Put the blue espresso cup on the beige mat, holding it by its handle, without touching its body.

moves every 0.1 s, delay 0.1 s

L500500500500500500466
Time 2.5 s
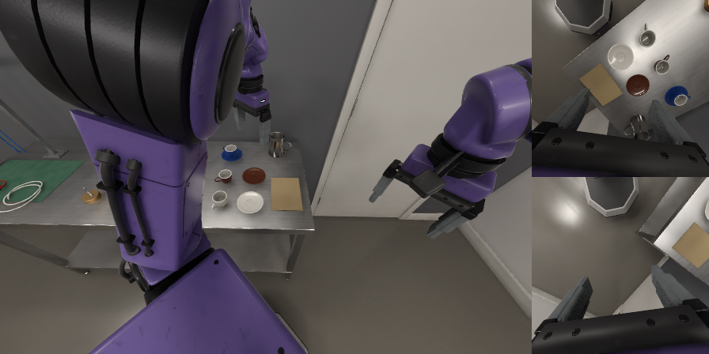C547 R566573300500600500431500573094e581515218 L491574369500600500431500573094e484505286

L497502505500502501500
L493505513500505502500
L486510525500510503500
L479516536499515504500
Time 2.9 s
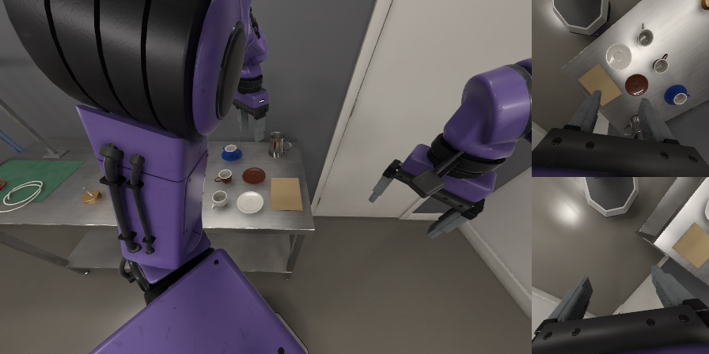C547 R566574300500600500431500573094e581515218 L490574371499600500433499575060e484505288

L474521546499519506500
L470524552499522507500
L468526555499523507500e493516555
L467527556499524507500
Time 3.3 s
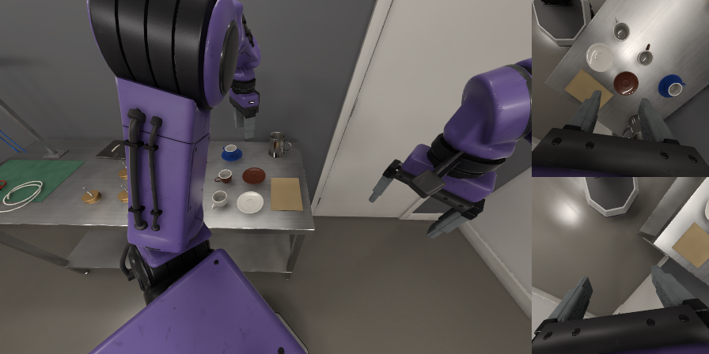C547 R566574300500600500431500573094e581515218 L482581385493600499450497587060e482506301

L467529557500524508500
L467530557500525508500
L467531556500525508500
L467532556500525508500
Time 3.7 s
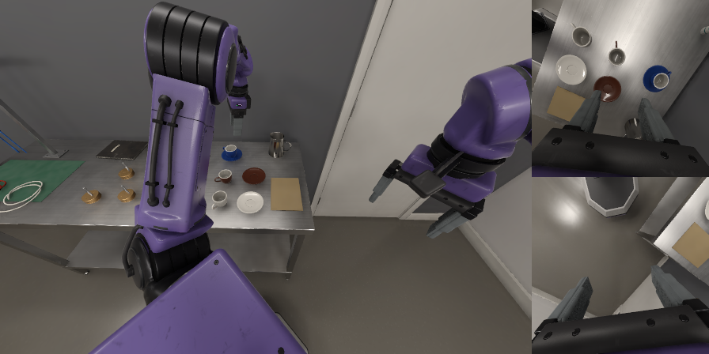C547 R566574300500600500431500573094e581515218 L471590403485599500475496597060e478513319

L467534555500525508500
L468536554500524508500
L469539552500524507500
L470542549500524507500
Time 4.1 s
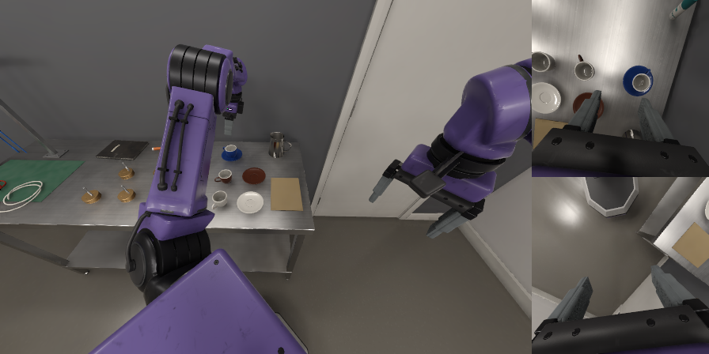C547 R566574300500600500431500573094e581515218 L461601421477597504503496600060e474525335

L472545545500524507500
L474546539501523507500
L479544531501521506500
L484539522501517505500
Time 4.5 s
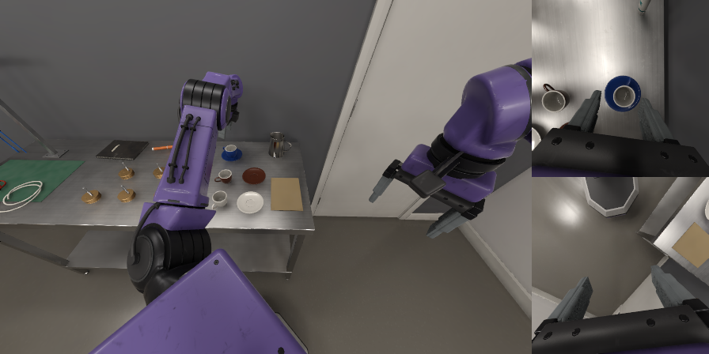C547 R566574300500600500431500573094e581515218 L452615435472596510528499596060e469541347

L490530514501513504500
L494521508501509503500
L498513504
hold
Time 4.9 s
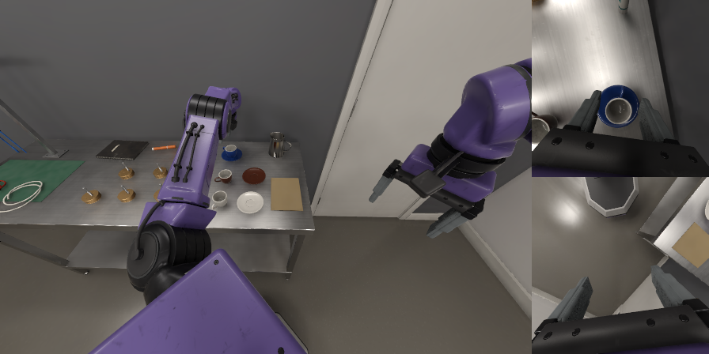C547 R566574300500600500431500573094e581515218 L449625439469594514542500591060e468550351

hold
hold
hold
L500500500500500500468
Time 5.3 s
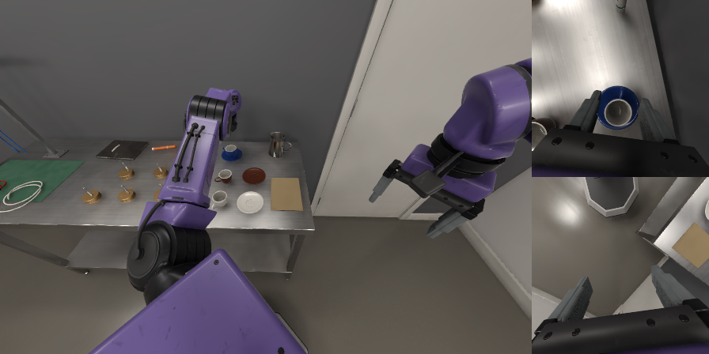C547 R566574300500600500431500573094e581515218 L449626440469594515543500590060e468550351

L497505502
L493512505
L490520508500501500500
L488526509
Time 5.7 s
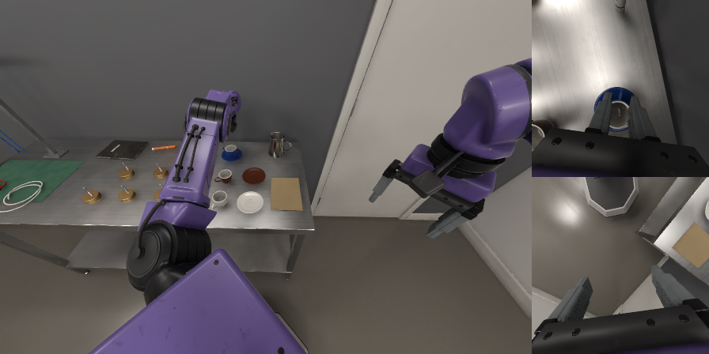C547 R566574300500600500431500573094e581515218 L447629441469594515543500590028e467554352

L488529508
L489530506
L492527504
L494523503
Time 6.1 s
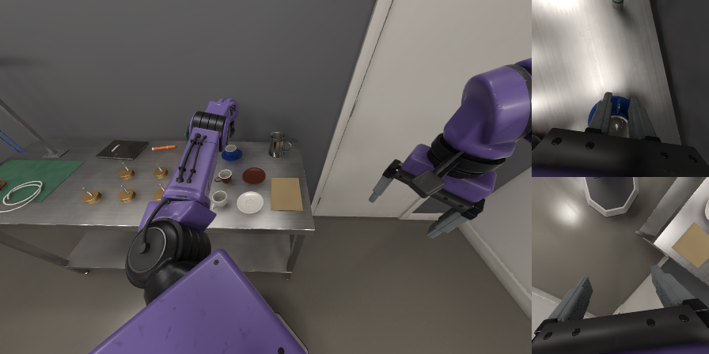C547 R566574300500600500431500573094e581515218 L444637443469594515543500590028e465561354

L496517502
L498513501
hold
hold
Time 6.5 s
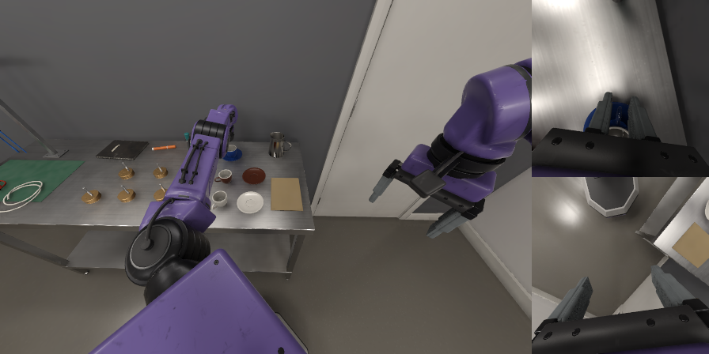C547 R566574300500600500431500573094e581515218 L443643444469594515543500590028e464568355

hold
L500500500
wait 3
L500500500500500500472
hold
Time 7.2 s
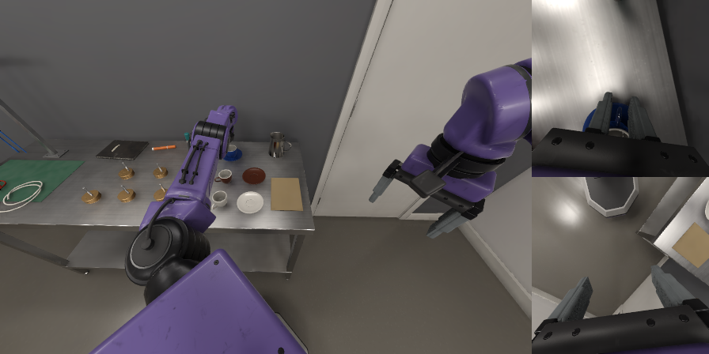C547 R566574300500600500431500573094e581515218 L443643444469594515544500590028e464568355

hold
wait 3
L500498500
L500495500
L500488500
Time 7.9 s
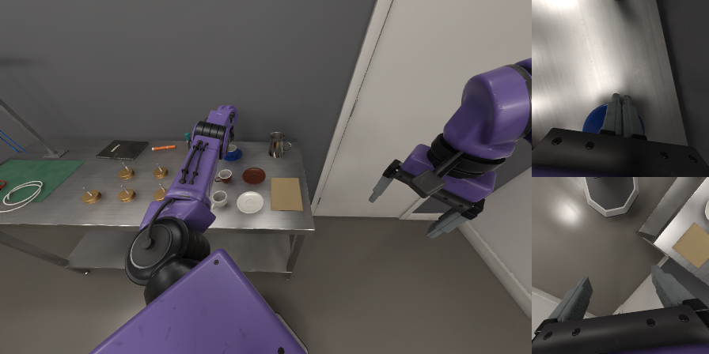C547 R566574300500600500431500573094e581515218 L443643444469594515544500590005e464569355

L501480499
L502473497
L504467495
L506468494
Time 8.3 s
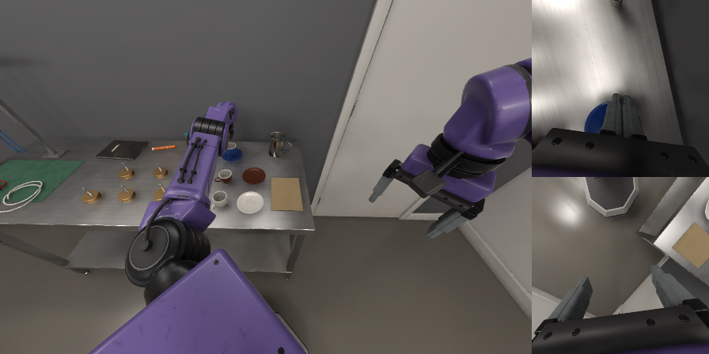C547 R566574300500600500431500573094e581515218 L443639444469594515544500590005e464564354

L507472493e509473494
L506480493e508480495
hold
L502495497
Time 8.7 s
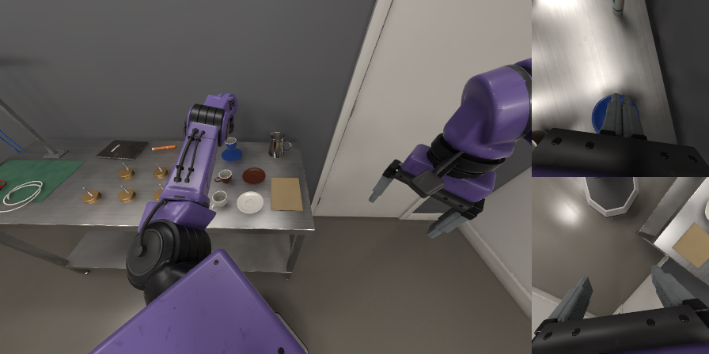C547 R566574300500600500431500573094e581515218 L445630442469594515544499590005e466555353

L501498499
hold
hold
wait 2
L508499493500501500500
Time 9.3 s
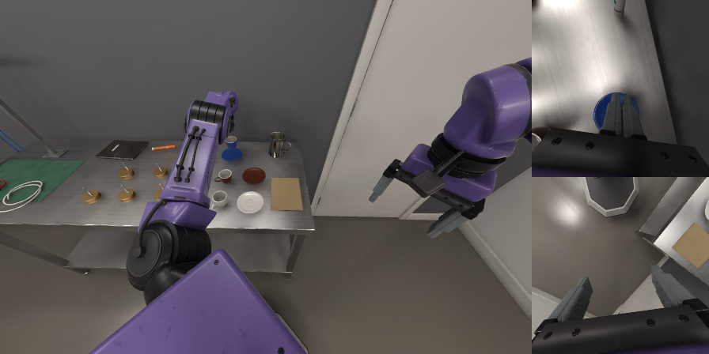C547 R566573300500600500431500573094e581515218 L445628441469594515544500590005e467554352

L517498486500502500500
L530496475500504500500
L540495466500505500500
L547495459499505500500
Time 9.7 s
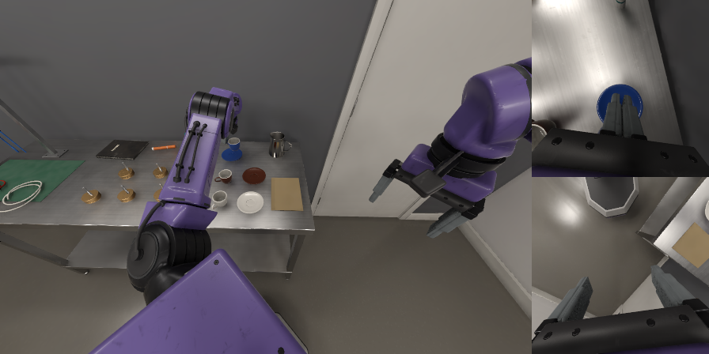C547 R566573300500600500431500573094e581515218 L451628436470594516546499589005e470548350

L552496454499506500500
L554498453499506500500
L555499452499506500500
L555499452499506500500
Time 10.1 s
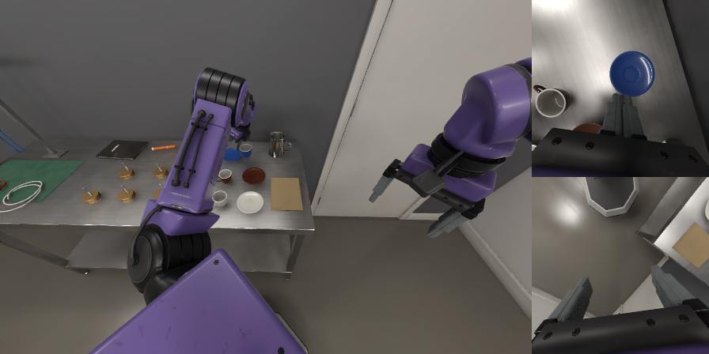C547 R566573300500600500431500573094e581515218 L469627421471594519552499585005e482532338

L556500452499506500500e534478466
L557501451499506500500e534482465
L557503452499506499500e533486465
L556506452499506499500e530490466
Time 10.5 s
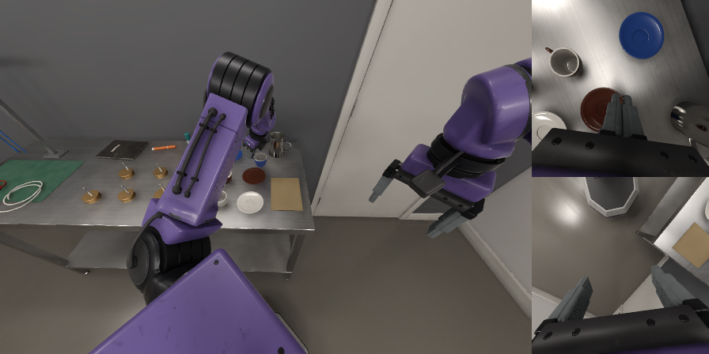C547 R566574300500600500431500573094e581515218 L485627407472594520558500582005e491527330

L555510453499506499500e528494468
L551515456499506500500e527499473
L546520461499506500500
L537524469
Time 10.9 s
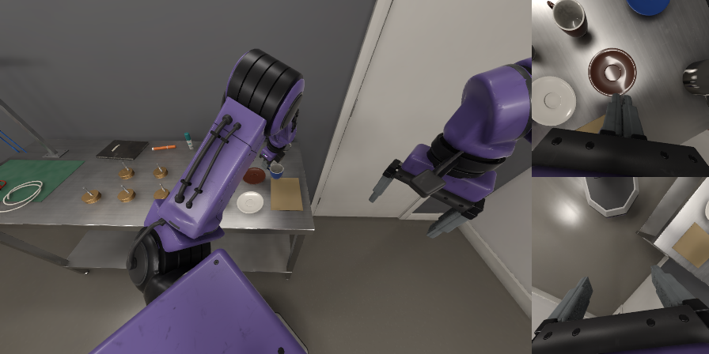C547 R566573300500600500431500573094e581515218 L502630393473594522563500578005e500525319

L528527477
L517527485
L510524491500501499500
L504519496
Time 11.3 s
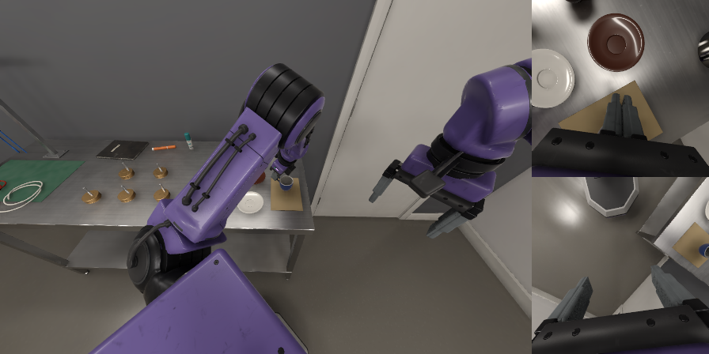C547 R566574300500600500431500573094e581515218 L511639385474594522565500576005e507528316

L502514498
L500509499
L500506500
L500503500
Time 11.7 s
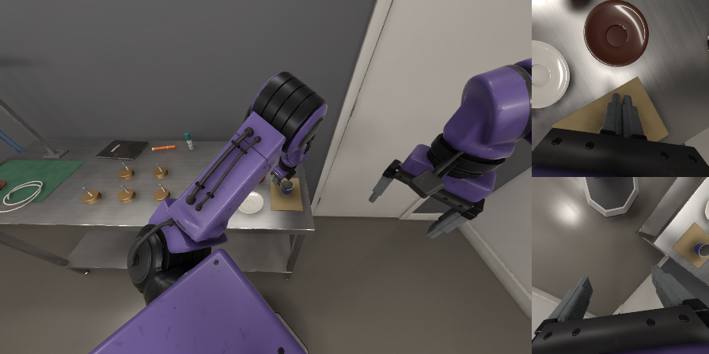C547 R566574300500600500431500573094e581515218 L512644385475594522566500576005e509531317

hold
hold
L500501500500500500524
hold
hold
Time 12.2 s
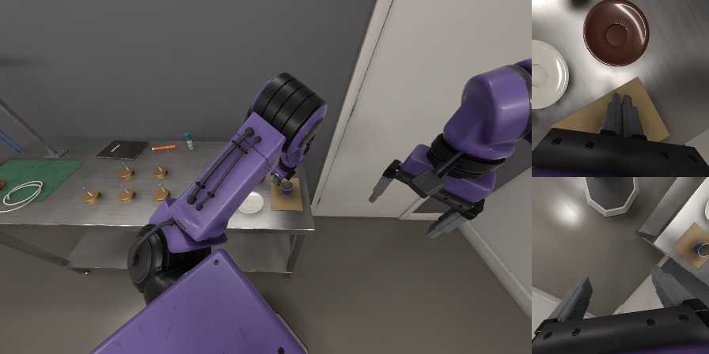C547 R566574300500600500431500573094e581515218 L512644385475594522566500576014e509531318

hold
L500497499
L501493498
L502485497
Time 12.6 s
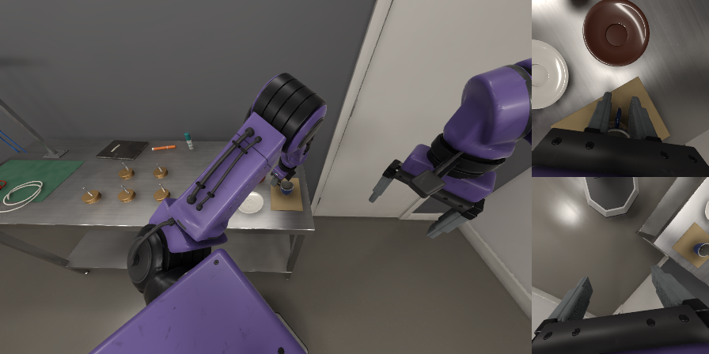C547 R566574300500600500431500573094e581515218 L511644385475594522566500576029e509531318

L504476497
L505467496
L506460495
L506456494
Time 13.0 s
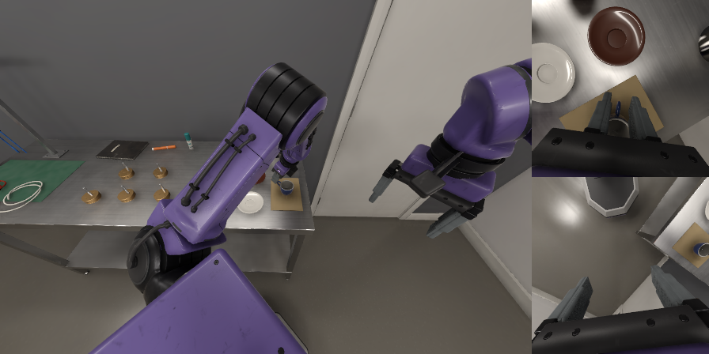C547 R566574300500600500431500573094e581515218 L513635383475594522566500576029e506525313

L507453494
L506456495e492483479
L505463496e494487482
L503475497e496492488
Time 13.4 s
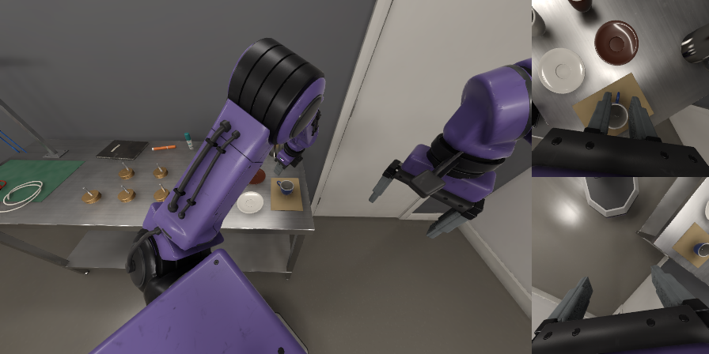C547 R566574300500600500431500573094e581515218 L515622382475594523566499575029e504520308

L502486498e497495494
Le498498498
hold
hold
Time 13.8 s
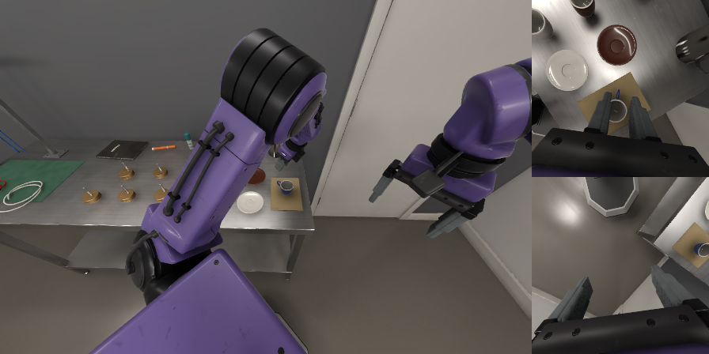C547 R566574300500600500431500573094e581515218 L515617381475594522566500575029e502518305

hold
hold
hold
hold
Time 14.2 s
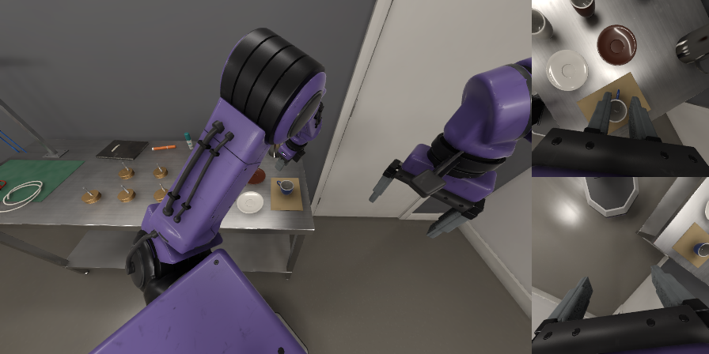C547 R566573300500600500431500573094e581515218 L515617381475594522566500576029e502518305

hold
hold
hold
hold
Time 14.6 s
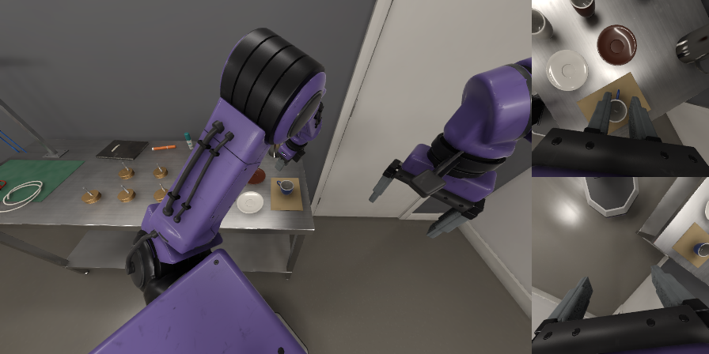C547 R566573300500600500431500573094e581515218 L515617381475594522566500576029e502518305

done
